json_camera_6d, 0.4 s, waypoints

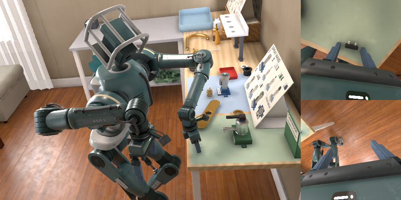R -10 205 955, 13 82 55, -34 56 -76, 110. L 223 222 1441, 30 77 56, 17 53 -83, 58. Base. Camera 1023, -13 -82 -55
{"right": {"position": [-0.010, 0.205, 0.955], "rotation": [0.932, 0.084, -0.352, -0.336, 0.563, -0.755], "gripper": 0.110}, "left": {"position": [0.223, 0.222, 1.441], "rotation": [0.938, -0.346, -0.027, 0.172, 0.531, -0.830], "gripper": 0.058}, "base": [0.000, 0.000, 0.000]}

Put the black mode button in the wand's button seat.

{"right": {"position": [-0.010, 0.205, 0.955], "rotation": [0.932, 0.085, -0.352, -0.336, 0.563, -0.755], "gripper": 0.110}, "left": {"position": [0.225, 0.224, 1.442], "rotation": [0.938, -0.345, -0.027, 0.172, 0.532, -0.829], "gripper": 0.024}, "base": [0.000, 0.000, 0.000]}
